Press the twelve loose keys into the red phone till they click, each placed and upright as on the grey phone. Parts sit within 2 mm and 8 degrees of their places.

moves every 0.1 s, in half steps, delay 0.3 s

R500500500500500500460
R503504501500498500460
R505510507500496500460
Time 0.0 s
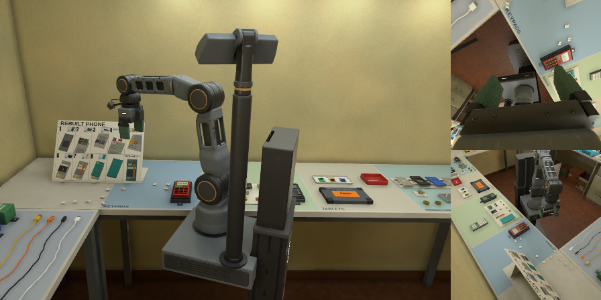C521 R416607569500600500527500596094e490558529

R514526521500492500460
R525548536500488500460
R536570549500484500460
R542584555500482500465
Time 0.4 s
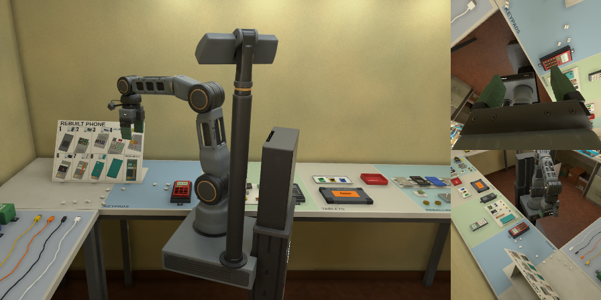C521 R416609570500600500525500597078e491558529

R546590558500482500500
R546592560500482500500
R544592561502482499500
R544592561502482499500
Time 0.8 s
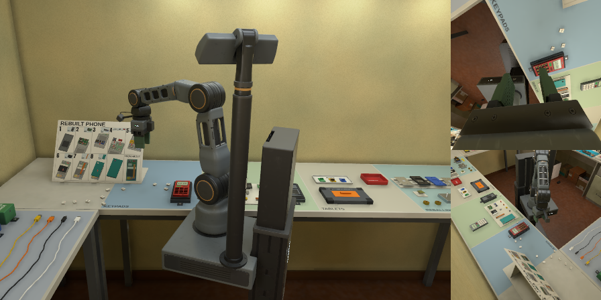C521 R424624580500600500513500599042e491558531

R546592560502480499500
R546592560500480500500
R541590556500482500500
R533588548502484499500
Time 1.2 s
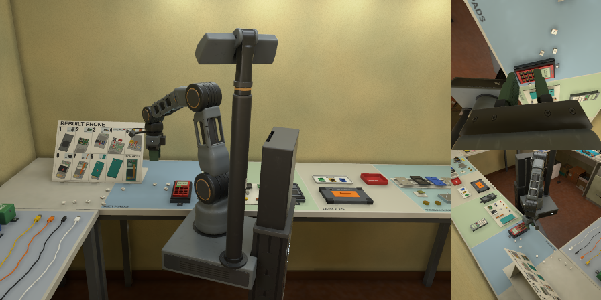C521 R432641591500600500501500600030e488560537

R523574530502488499500
R512556515
R504532505501498502500
R501514502
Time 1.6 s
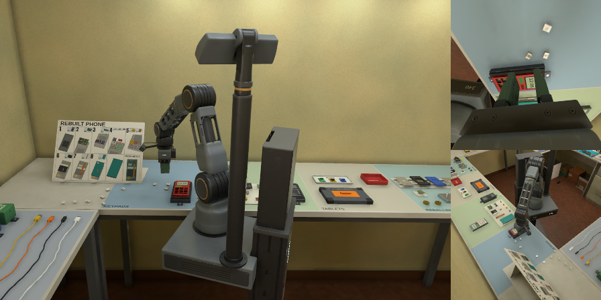C521 R441662604500600500487500599030e483563547

hold
hold
hold
hold
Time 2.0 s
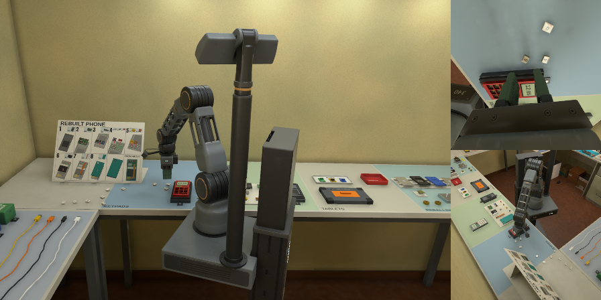C521 R442668605499600500485500599030e481565552

hold
R498504501500520500500
R496510499500542500500
R496516499499564498500
R496520499499578498500
R496520499500574500500
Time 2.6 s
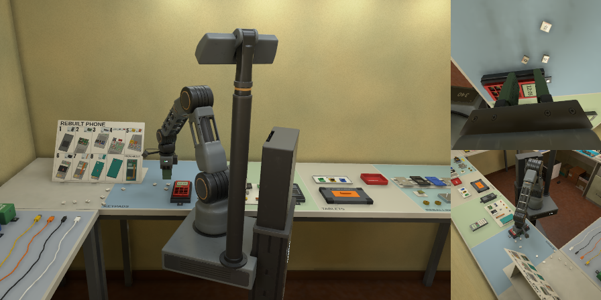C521 R442669605500600500495500600030e481565552

R496518499501560502500
R497512499500536500500
R498506501500516500500
hold
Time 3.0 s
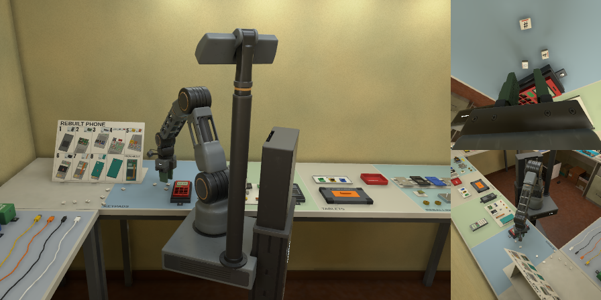C521 R441673605500600500544500590030e479567554

hold
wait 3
R500510500500500500490
R499522498
R501532497500498500500
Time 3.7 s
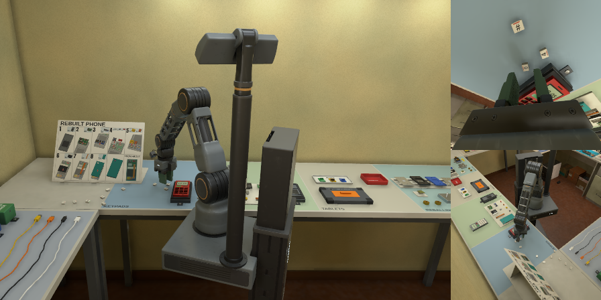C521 R440674605500600500554500584030e478567555

R500534500
R500530500
R500522500
R500512500
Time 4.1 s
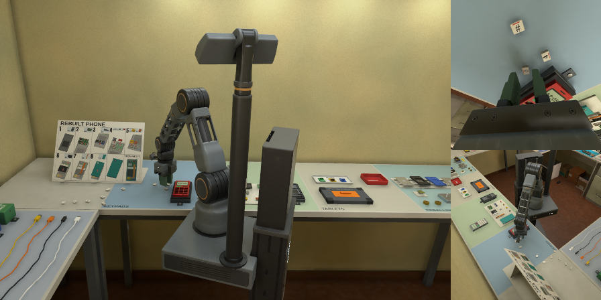C521 R440678605500600500554500584020e477569557

R500506500
hold
hold
R500498500500500500480
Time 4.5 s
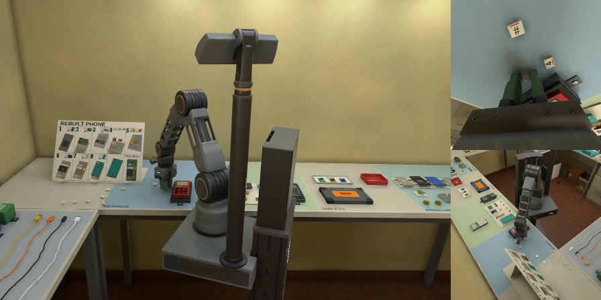C521 R440683605500600500553500585020e475571559

hold
R500500500
hold
hold
hold
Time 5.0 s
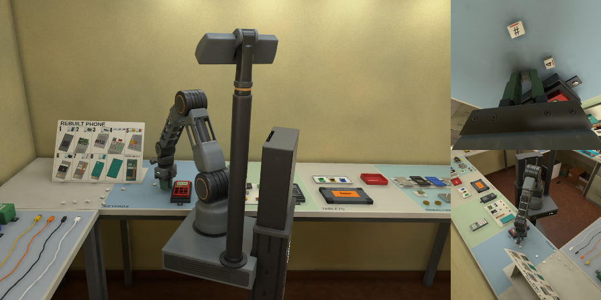C521 R440683605500600500553500585020e475571559

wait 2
R500488500
R500474500
R501450497500498500500
R506436494500494500500
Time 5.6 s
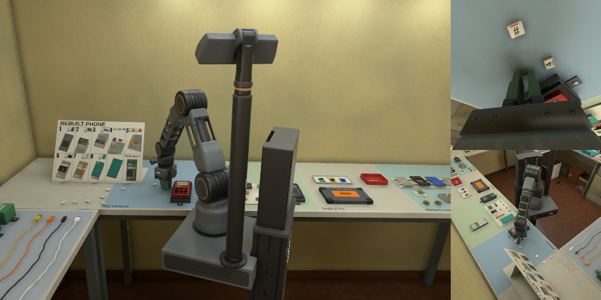C521 R440683605500600500553500585012e475571559

R523446475500478500500
R542470451499460498500
R565488425499444498500
R577496410500438500500
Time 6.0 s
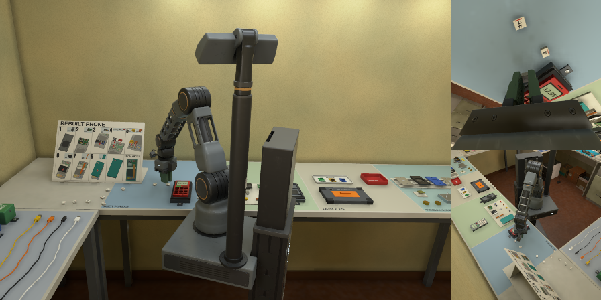C521 R441672604500600500550500587012e479567554

R571502418500442500500
R553504439499452498500
R529504467499470498500
R511502488
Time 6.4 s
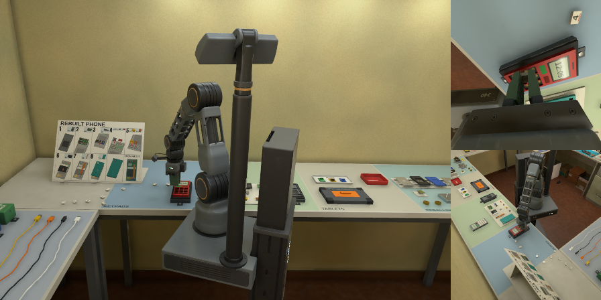C521 R455670588500600500512500599012e488560541

R501502497
hold
hold
hold
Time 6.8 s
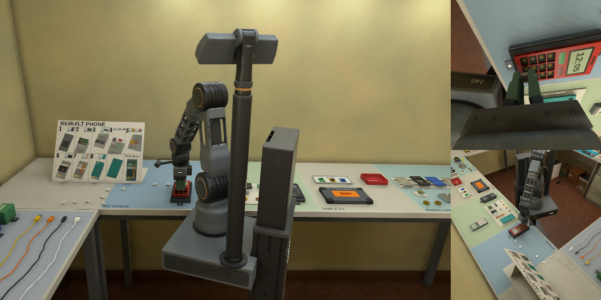C521 R461670582500600500494500600012e493559534

hold
R501506502
R499514503
R498518501
R500518500
R500518500
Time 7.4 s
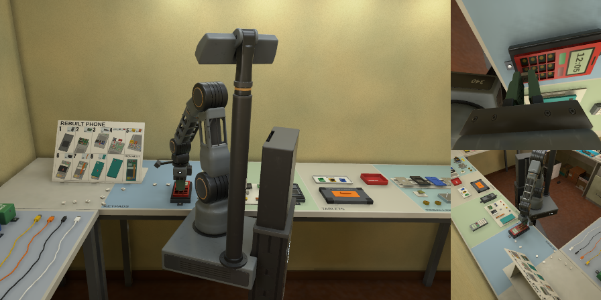C521 R461671582500600500495500600012e493559535

R500516500
R500510500
hold
R500502500
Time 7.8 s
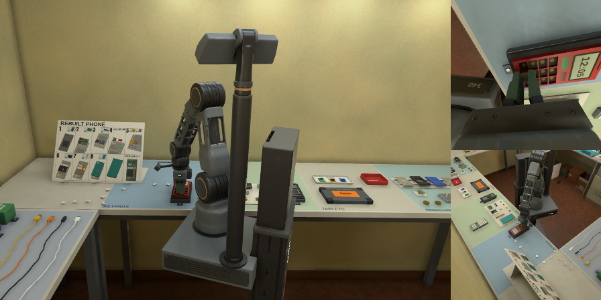C521 R461675582500600500495500600012e491559538

hold
hold
R500500500
R500498500500500500510
R500498500500500500508
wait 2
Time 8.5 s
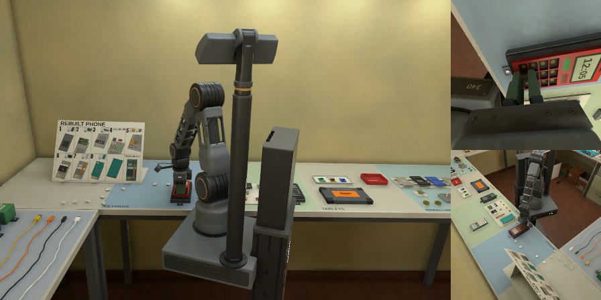C521 R461676582500600500495500600012e490560539

hold
R500494500
R500488500500500500480
hold
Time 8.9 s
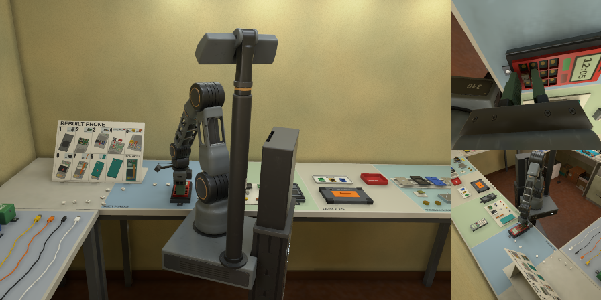C521 R461676582500600500495500600022e491560538

hold
hold
hold
hold
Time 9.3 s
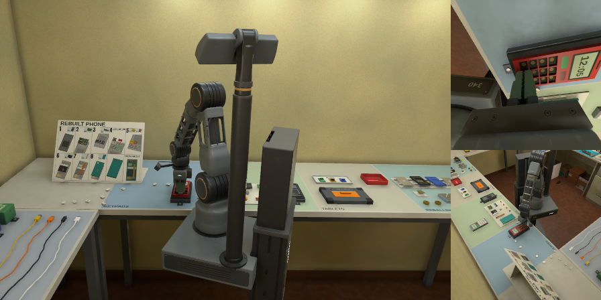C521 R461674582500600500495500600000e491559537

R500506500
R500514500
R500528500
R500534500
R500534500
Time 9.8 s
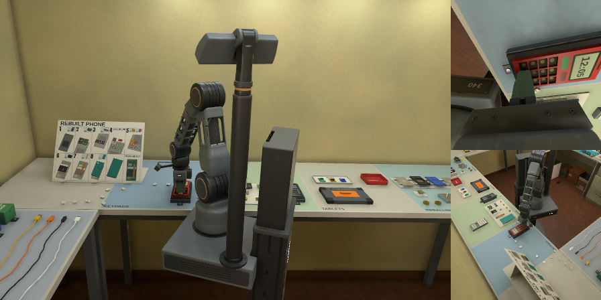C521 R461675582500600500495500600000e491559538

R500534500
hold
R497502503500500500510
R497502503500500500505
hold
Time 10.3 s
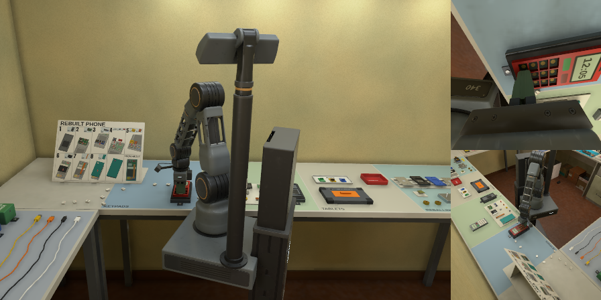C521 R461676582500600501495499600000e490559539

hold
hold
hold
hold
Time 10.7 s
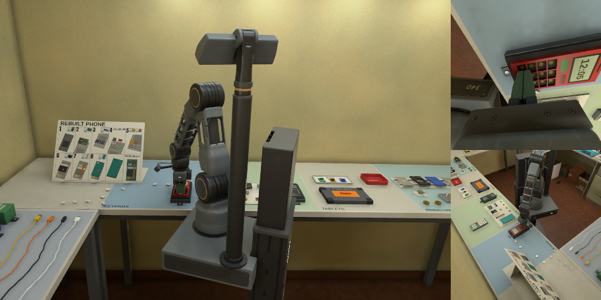C521 R460676583500600501495499600004e490560539

R500492500
R499484504500496500500
R489478518500476500500
R478478539500454500530
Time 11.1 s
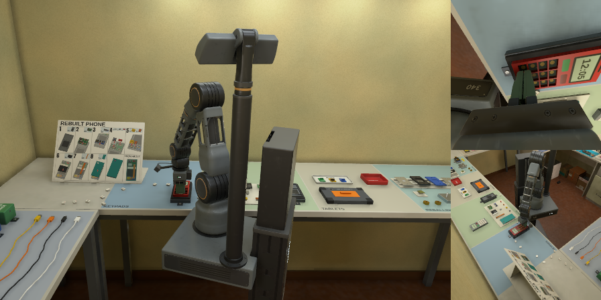C521 R460676582500600501495499600000e490560539

R460488569499428498500
R448496594499408498500
R439502610499398498500
R439504610500400500500
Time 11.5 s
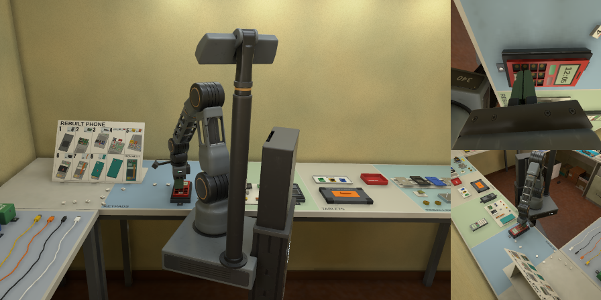C521 R457671588500600501472499596000e490560539

R450508589500412500500
R463512564500428500500
R480510534501456502500
R492506513501482502500
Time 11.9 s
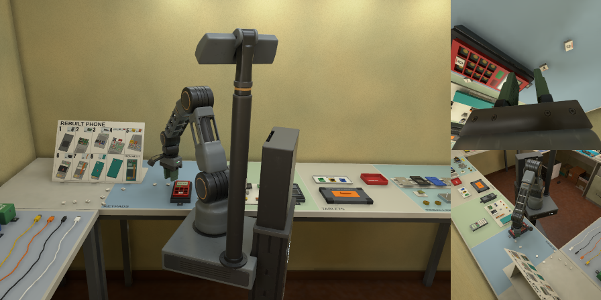C521 R445672610501600500416501554030e481566554

hold
hold
R500500500500500500500
hold
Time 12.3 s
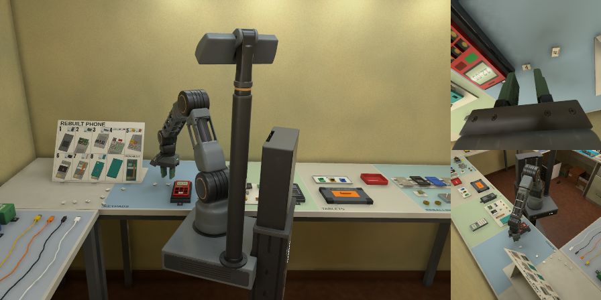C521 R441674616500600499405500530030e477571561

hold
R500510500500500500494
R500522500503500501500
R501534502
R500538500
R498534501
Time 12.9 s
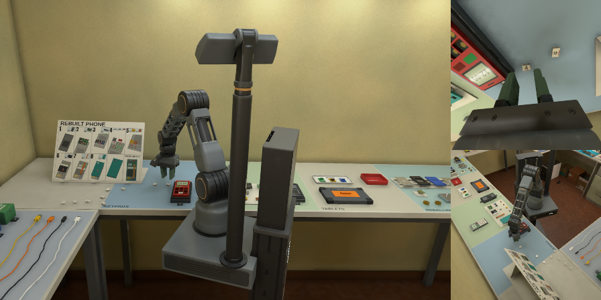C521 R441675616500600500404500530030e477571561

R498524501
R500514500
hold
hold
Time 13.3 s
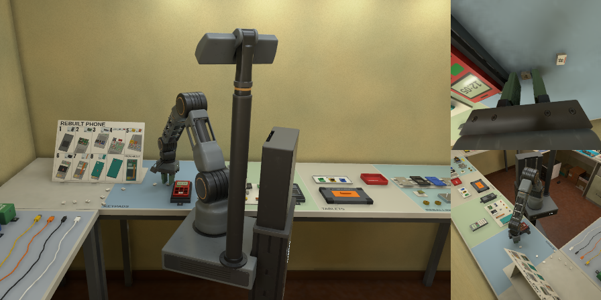C521 R441682616500600500404500530024e475574565

hold
R500500500500500500476
hold
hold
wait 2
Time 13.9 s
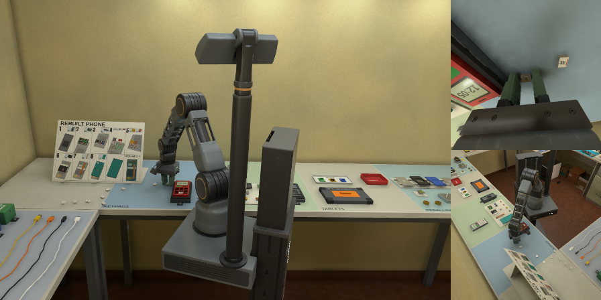C521 R441683616500600501404500530024e474574565

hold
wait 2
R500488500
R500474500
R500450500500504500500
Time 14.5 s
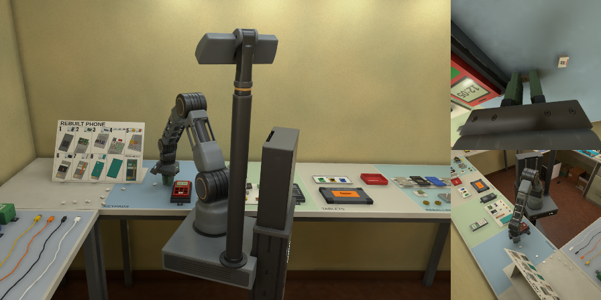C521 R441683616500600501404500530016e474574565

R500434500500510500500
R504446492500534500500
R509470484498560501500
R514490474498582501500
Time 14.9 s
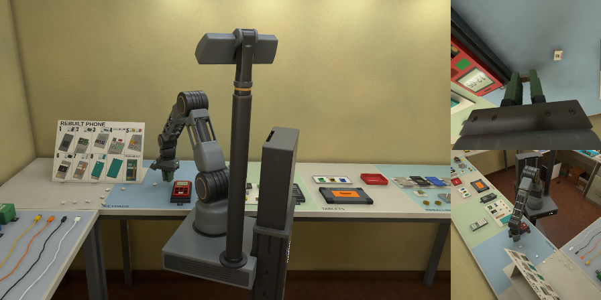C521 R441676616500600501405499532017e476572563

R517496469500594500500
R519500464500600500500
R519500462498602501500
R519500464498602501500
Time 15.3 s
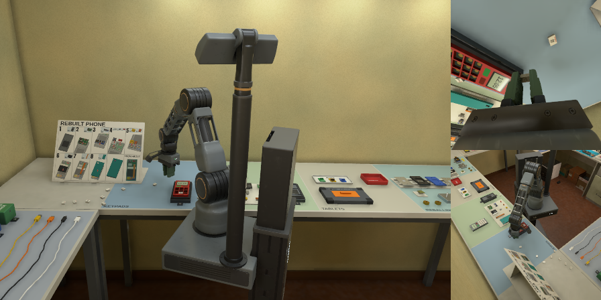C521 R443670612500600500430499571016e479568557

R519500464498602501500
R519500464500602500500
R519500464500604500500
R519500464498602501500
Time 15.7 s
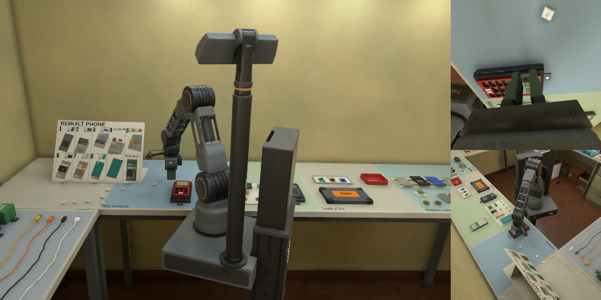C521 R447670605500600500495500600016e482565552

R519500464498602501500
R519500464500602500500
R518502466500600500500
R514510472498588501500
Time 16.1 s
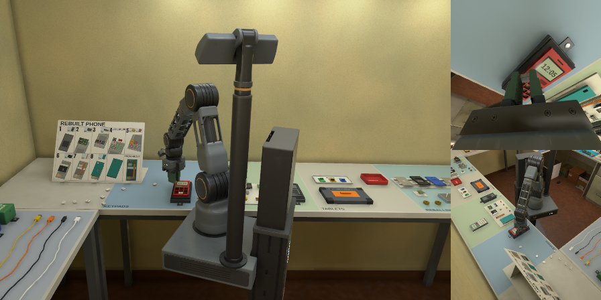C521 R451670598500600500557500582016e486562547

R511516482498572501500
R505512490500544500500
R502504495500518500500
R500500500500504500500
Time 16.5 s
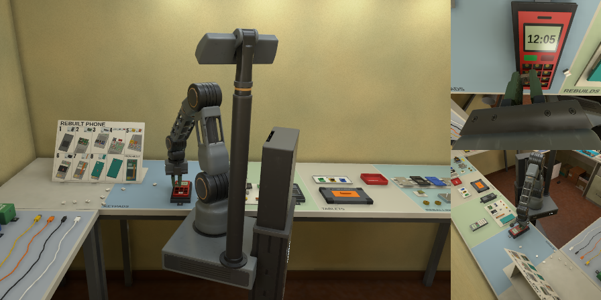C521 R455672591500600500598500519016e488561542

hold
R500500500
hold
hold
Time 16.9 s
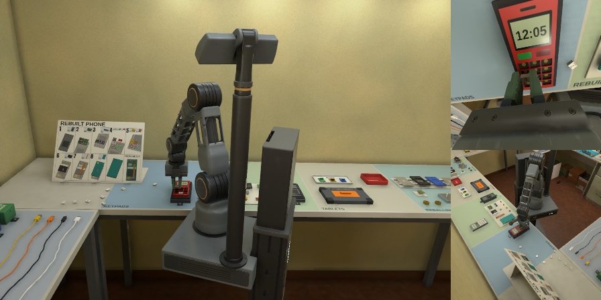C521 R455673590500600500600500506016e488561542

hold
R500506500
R498510501
R498512501
R500512500
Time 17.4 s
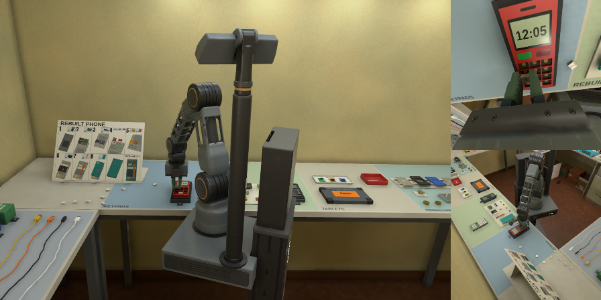C521 R455673590500600500600500506016e488561542

R502512499
R500512500
hold
hold
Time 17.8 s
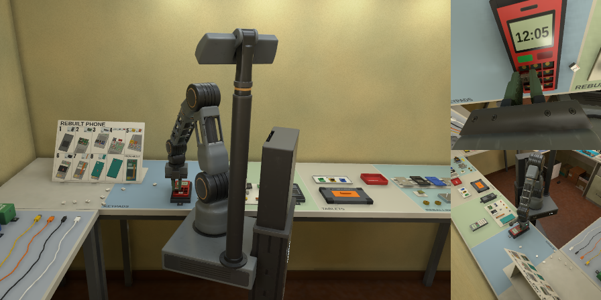C521 R455675590500600500600500506016e487561544

R500502500
hold
hold
hold
R500500500500500500510
R500500500500500500508
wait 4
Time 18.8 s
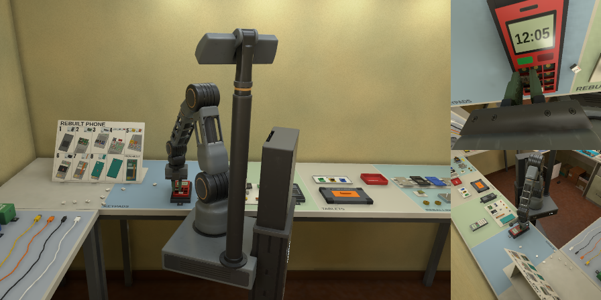C521 R455676590500600500600500506016e486562545

hold
R500492500
R500484500500500500476
R500486500
hold
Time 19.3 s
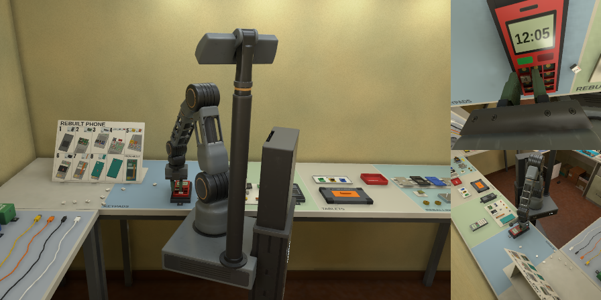C521 R455676590500600500600500506024e486562545

hold
hold
hold
R500508500
